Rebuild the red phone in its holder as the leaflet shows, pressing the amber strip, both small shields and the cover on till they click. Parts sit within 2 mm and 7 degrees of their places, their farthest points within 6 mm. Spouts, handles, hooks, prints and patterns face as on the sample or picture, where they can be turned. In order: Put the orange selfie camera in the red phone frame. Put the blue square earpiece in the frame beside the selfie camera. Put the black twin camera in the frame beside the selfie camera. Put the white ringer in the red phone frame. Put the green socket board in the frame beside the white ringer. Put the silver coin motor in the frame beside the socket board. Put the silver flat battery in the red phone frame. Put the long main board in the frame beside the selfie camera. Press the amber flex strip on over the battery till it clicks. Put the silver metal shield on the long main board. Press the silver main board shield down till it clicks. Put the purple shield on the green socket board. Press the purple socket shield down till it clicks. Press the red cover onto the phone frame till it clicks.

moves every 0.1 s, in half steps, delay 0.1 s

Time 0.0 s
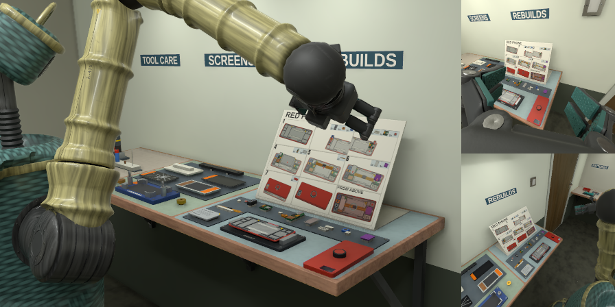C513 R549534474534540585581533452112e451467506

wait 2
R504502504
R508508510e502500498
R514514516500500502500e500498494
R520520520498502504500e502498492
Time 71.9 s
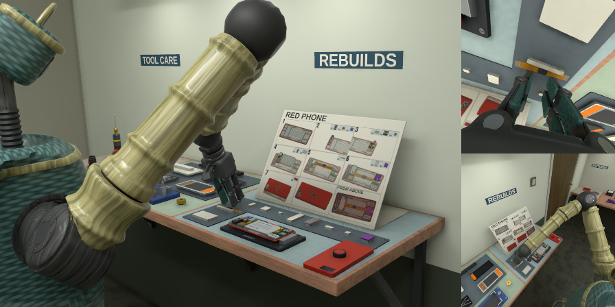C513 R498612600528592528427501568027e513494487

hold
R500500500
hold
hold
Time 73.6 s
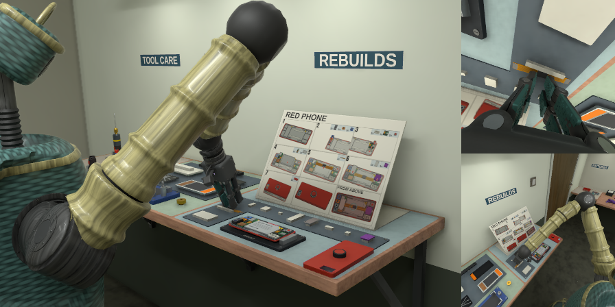C513 R498615600527592529427501568017e514495488

hold
R500498500
R500492500
R500480500
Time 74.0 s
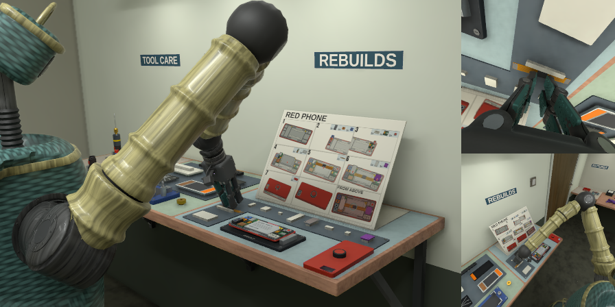C513 R498614600527592529427501568017e513494488

R500464500
R506462486e498490466
R514472464500502500500e506496450
R524486440e513498432
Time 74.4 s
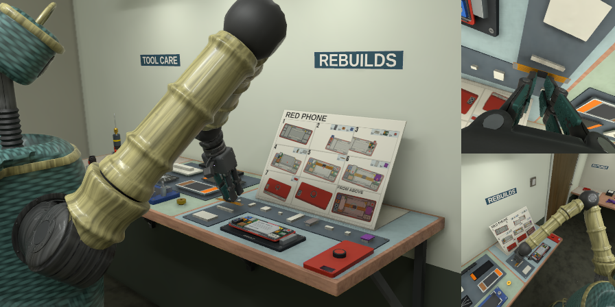C513 R500607596528592529427501569017e513493481

R535494416500504500500e515502410
R541498402e515506396
R543500396498504500500e513512390
R543500396498506500500e511518388
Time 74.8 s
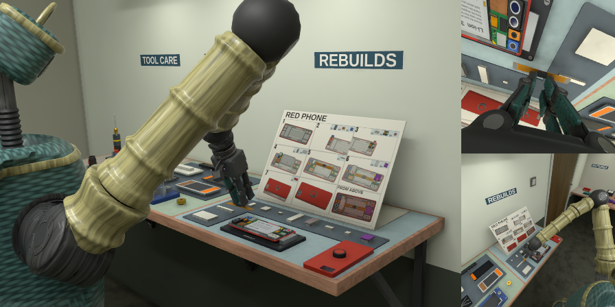C513 R508606577528592528429500570017e517494458

R543500398498506498500e509522384
R541500400498506500500e505526386
R539500406498504500500e501530390
R531500428e499528414
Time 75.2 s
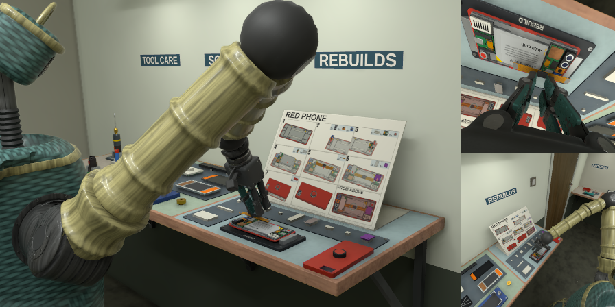C513 R517606555529592527431500573017e519500433

R518502456e498518448
R508504480498502500500e498508480
R502504494e500500496
Re500500502
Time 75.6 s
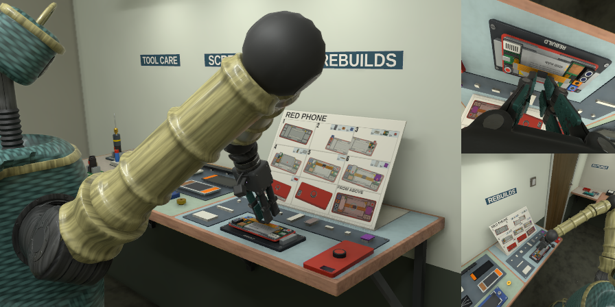C513 R520607549529592527432500573017e519503426

R500502500
hold
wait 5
R500504502498500502500
R500508502496500504500
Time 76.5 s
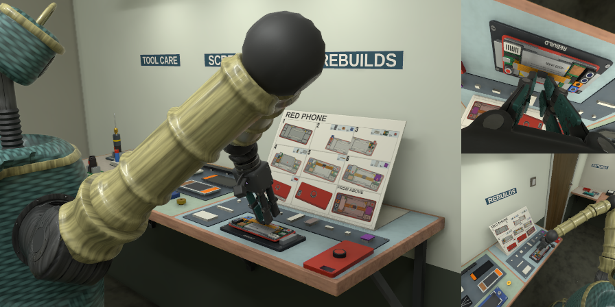C513 R520607549529592526432500573017e519503426

R502510502494500506500
R502512502496500506500
R502514502
R502518502
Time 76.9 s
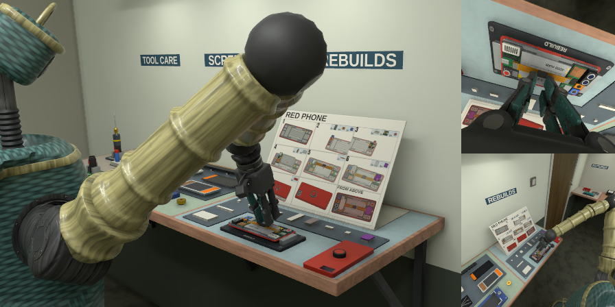C513 R520609549525594523432500573017e520504428

R502520502500500500500
R502522502
hold
R502522502
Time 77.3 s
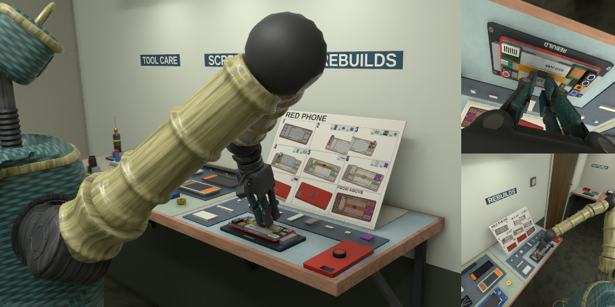C513 R520610549525594523432500573017e520503428

hold
hold
R502516502
R502510502
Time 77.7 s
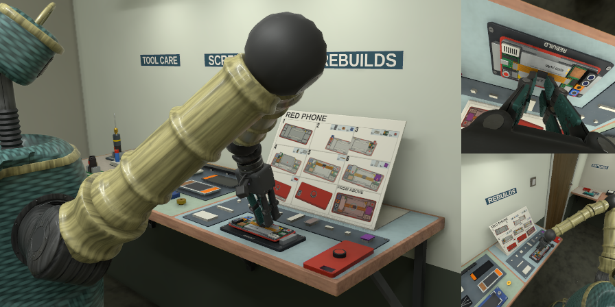C513 R520610549525594523432500573017e520503428

R502504502
R500498502e502502500
R500496502e502502500
Re500500500
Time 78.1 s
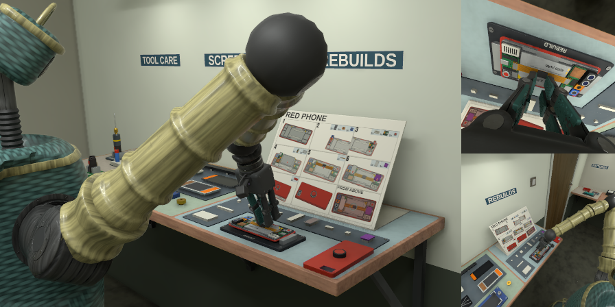C513 R520610549525594523432500573017e520504428

hold
hold
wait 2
R500498502500500498510
R500498502500500498507
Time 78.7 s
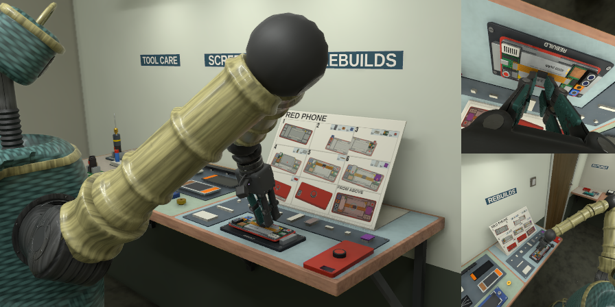C513 R520609549525594523432501573020e520503428

R500500502500500500500
hold
R500500500
R500496500
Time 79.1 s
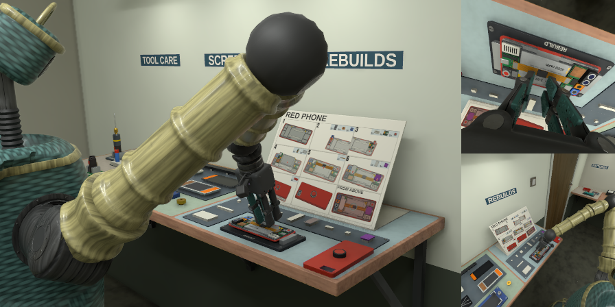C513 R521609549525594523432501573024e520503428

R500492500
R504490502
R512488506500500500506
R536492516502500498500e508508504
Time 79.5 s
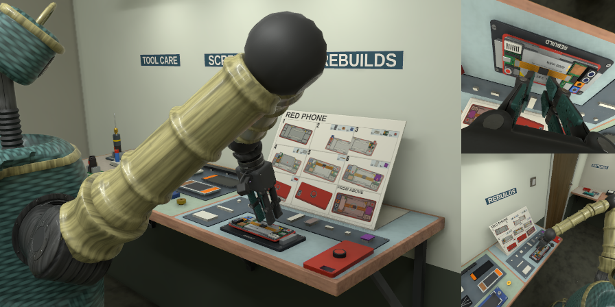C513 R522607550525594523432501573027e520503428

R564496527e516514510
R588500535502500496500e522518520
R600498541504500494500e524518524
R598498541e524518528
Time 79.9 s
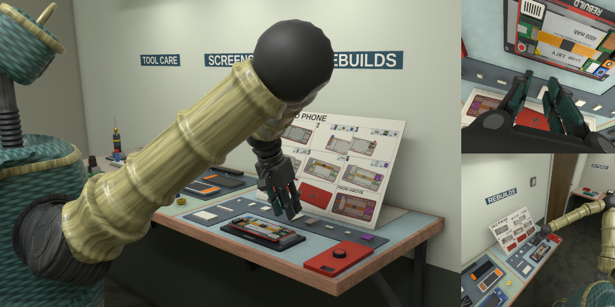C513 R539607557527593525432501573030e524507432

R590500537504502496500e520516528
R564504527504502496500e514512520
R536506514e510508512
R514508506
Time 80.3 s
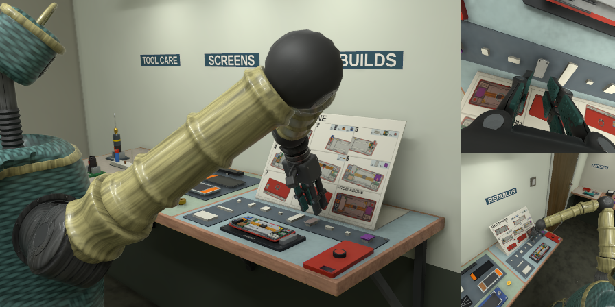C513 R554608563529592526432500574030e528510436

R504512502
R500512502
R498510500
R498506500
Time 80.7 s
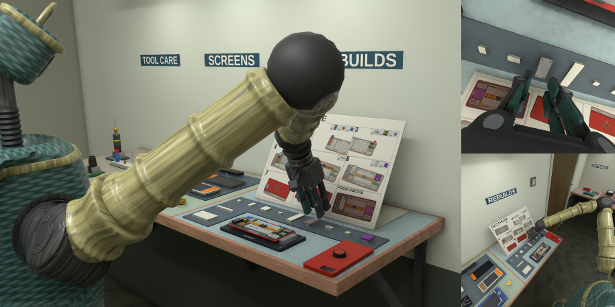C513 R554610563529592526432501574030e528510437

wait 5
R498500502
hold
hold
hold
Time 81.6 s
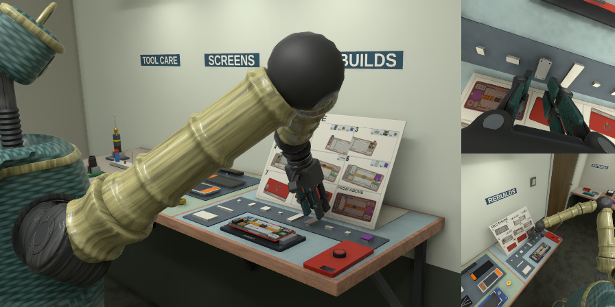C513 R554611563529592526432500574030e528510438

R500502500
R500506500
R498510500
R498510500
hold
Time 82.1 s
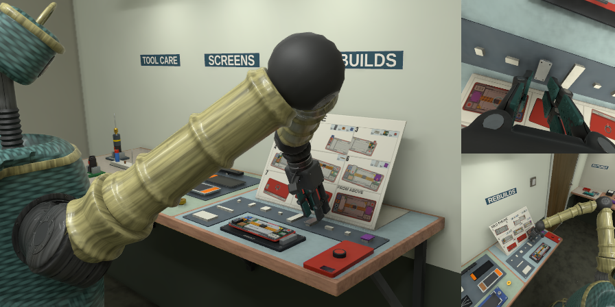C513 R554612563529592526432500574030e529510438

R500502500
hold
R500500500500500498483
hold
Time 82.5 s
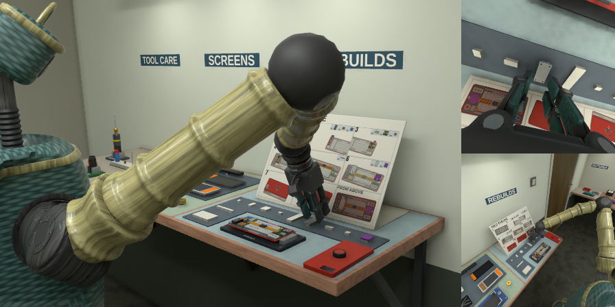C513 R554613563530592527432501574030e529510438

hold
hold
hold
R500496500
R498488500
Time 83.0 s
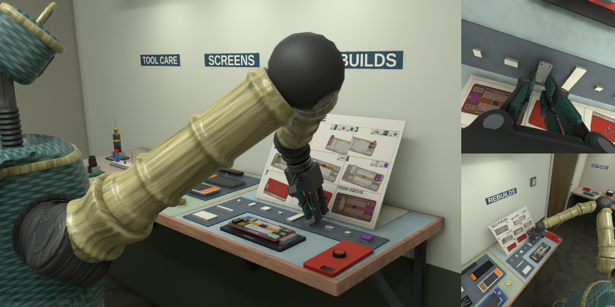C513 R554613563530592527432501574019e528510438

R498476502e498500490
R494468502e494496488
R474474500
R448484496
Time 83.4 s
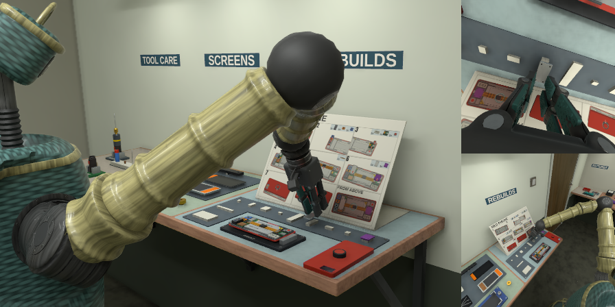C513 R553608563530592527432501574019e527509437

R420492493
R400496493e480474500
R392500493
R392500493
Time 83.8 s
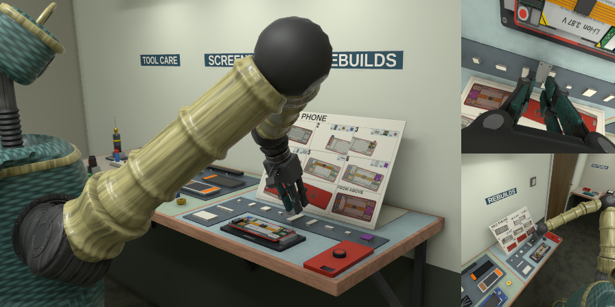C513 R535606562531591527433501574019e522502437

R396500493e478470514
R406500493
R436504495
R466502498
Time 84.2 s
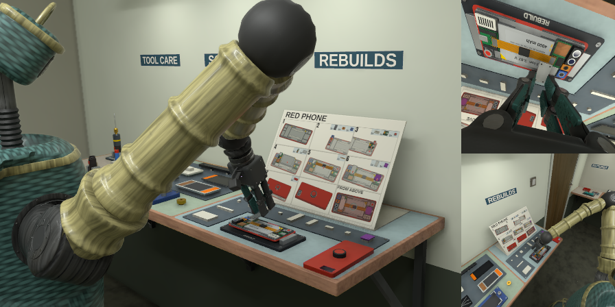C513 R514606560531591527433501574019e517496441

R486502500
hold
R500502502
hold
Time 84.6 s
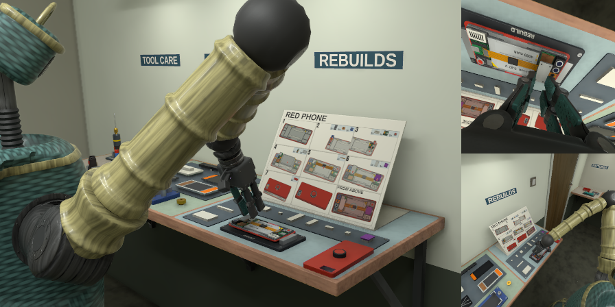C513 R511607559530592527432501574019e516495441

R500502500
hold
hold
hold
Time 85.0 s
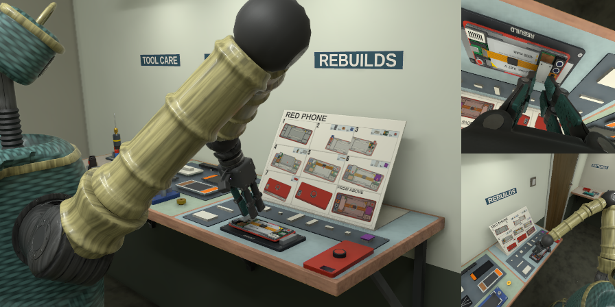C513 R511607559530592527432501574019e516495441

hold
R500502500
R500506500
R500508500
R500508500500498502500
hold
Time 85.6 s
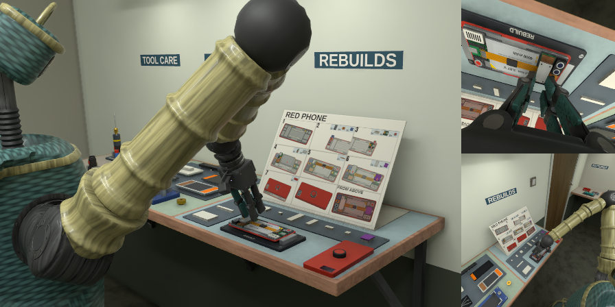C513 R511609559530592527432501573019e517496442

R500502502500500500510
R498500502500500500506
R498500500500500500500
R500502500
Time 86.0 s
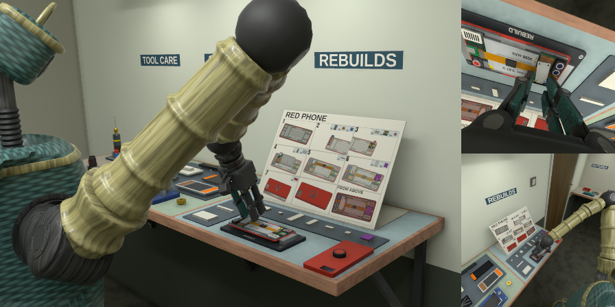C513 R511609559529592527432500573026e517496442

R500500500
R498496500
R498494500
R500494500
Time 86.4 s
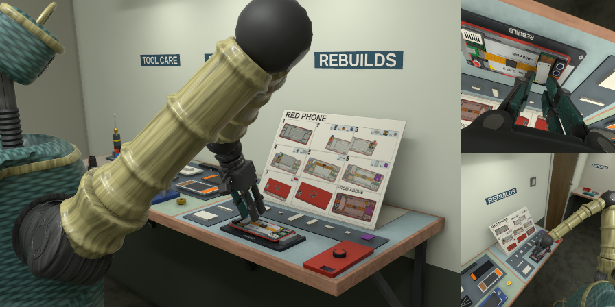C513 R511608559529592527432500573026e517496442

R500496500500500500482
hold
R498500500
R500504500
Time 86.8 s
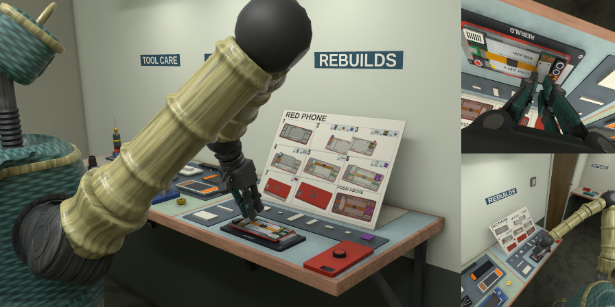C513 R511608559529592527432500573005e517496441

R500510500e506506504
R500514502e508508508
R500520502e508506512
R500522502e508506512
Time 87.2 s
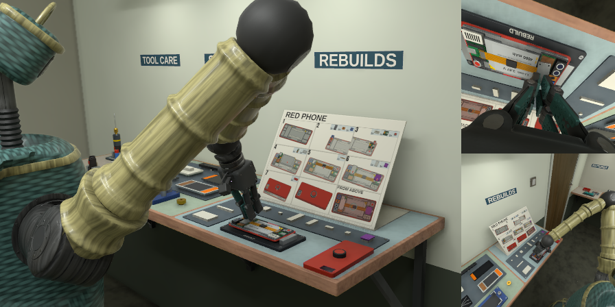C513 R511609559530592527432500573005e518496442

R500524502
hold
R500524502
hold
hold
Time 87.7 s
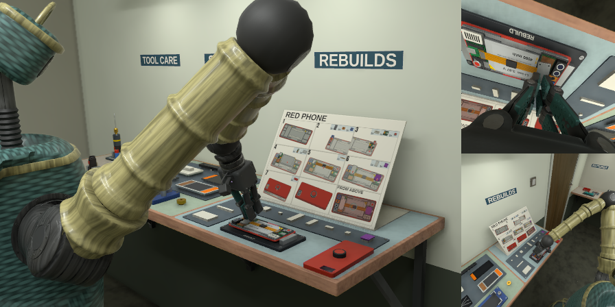C513 R511609559530592527432501573005e518496442

R500526502
R500528502
R502536502
R502542502
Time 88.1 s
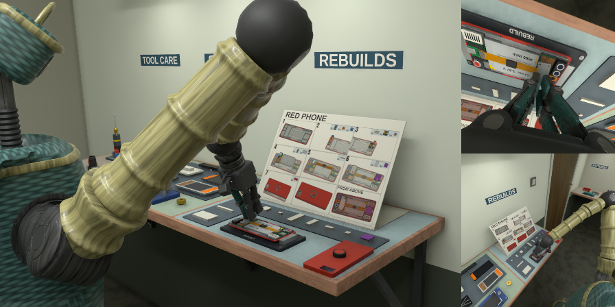C513 R511609559530592527432501573005e518496442

R502544504
R502546504
hold
R502502504500500500500
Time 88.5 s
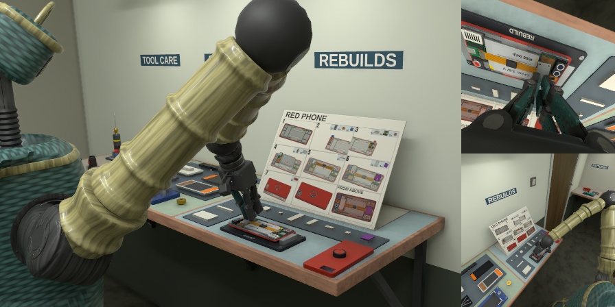C513 R511609559530592526432501573005e518496443

hold
R502504502
hold
hold
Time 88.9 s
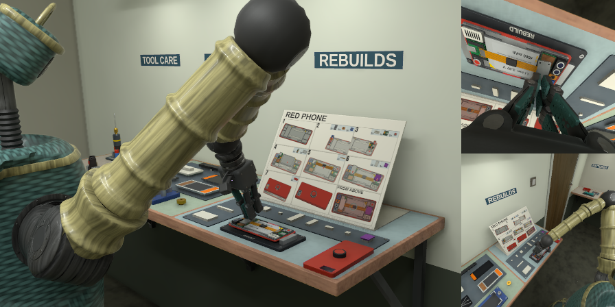C513 R511609560529592526432501573005e517496443

R500502500
R500498500
R500494500
R500492500500500500522
R500494502498496502500
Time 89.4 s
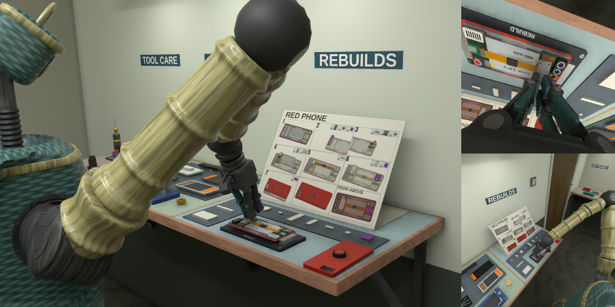C513 R512608559529592526432501573005e516495442

R500498504496492502500
R502500504496486506500e518520492
R500500504494482508500
R502502504494484508500
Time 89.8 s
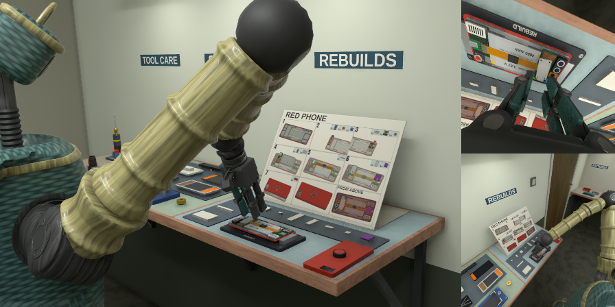C513 R512607560524594526426500568027e519498440

R500500504496490504500
R498500502498494502500
hold
hold
